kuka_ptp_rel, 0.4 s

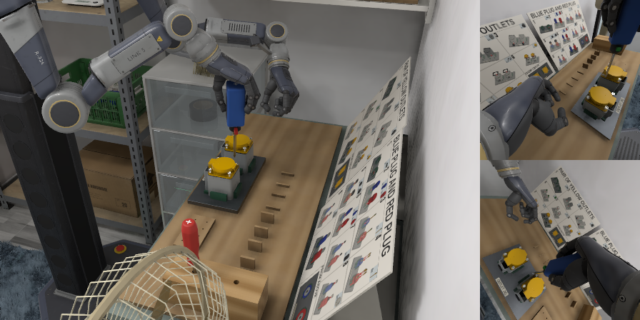R joints -14 23 -18 96 2 -81 5, 486 17 258, 1 -3 -100, 89 46 0, 37, tips 18 20 125, 21 72 126, 5 72 125, -13 72 121, -28 68 109. L joints 30 31 -18 54 56 -80 -45, 522 207 143, -27 -42 -87, -84 54 0, 6, tips 18 -32 107, 18 -62 108, 6 -44 74, -10 -40 66, -22 -39 59. Torso joints 767. Base. Camera 817 -887 743, -28 78 -55, 95 33 -1

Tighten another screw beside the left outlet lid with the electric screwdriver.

R: PTP_REL {A1 -0.86, A2 1.08, A3 0.82, A4 2.62, A5 -5.32, A6 -5.03, A7 7.90}
R: GRIP(21.6)
R: SET_thumb({thumb_x -1.0, thumb_y 0.6, thumb_z -0.1})
R: SET_ring({ring_x 1.0, ring_y -1.1, ring_z 0.2})
L: PTP_REL {A1 0.01, A2 -0.02, A3 0.00, A4 0.05, A5 -0.01, A6 -0.01, A7 0.02}
